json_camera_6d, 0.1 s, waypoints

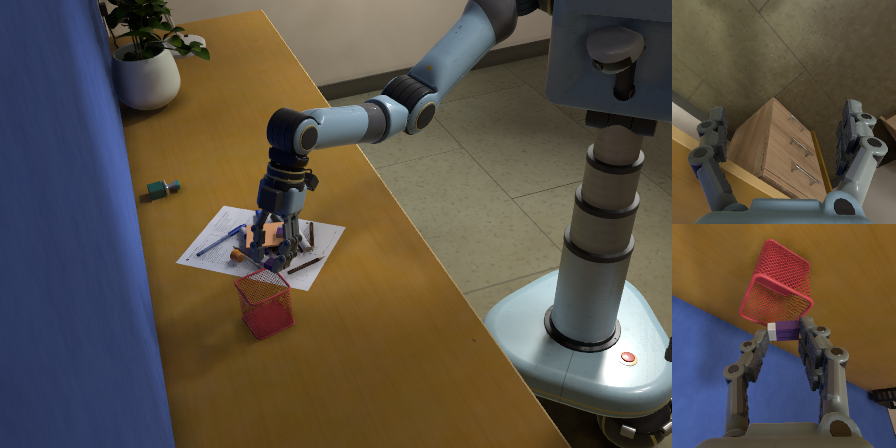R -114 64 1216, -19 93 31, 88 30 -36, 32. L 559 216 1036, 9 77 63, 89 23 -40, 104. Camera 914, -7 -80 -60
{"right": {"position": [-0.114, 0.064, 1.216], "rotation": [0.426, -0.206, 0.881, 0.884, 0.302, -0.357], "gripper": 0.032}, "left": {"position": [0.559, 0.216, 1.036], "rotation": [0.451, -0.598, 0.662, 0.888, 0.226, -0.400], "gripper": 0.104}}

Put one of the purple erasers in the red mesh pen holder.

{"right": {"position": [-0.125, 0.068, 1.217], "rotation": [0.435, -0.194, 0.879, 0.875, 0.320, -0.363], "gripper": 0.024}, "left": {"position": [0.559, 0.216, 1.036], "rotation": [0.451, -0.597, 0.663, 0.888, 0.227, -0.399], "gripper": 0.104}}
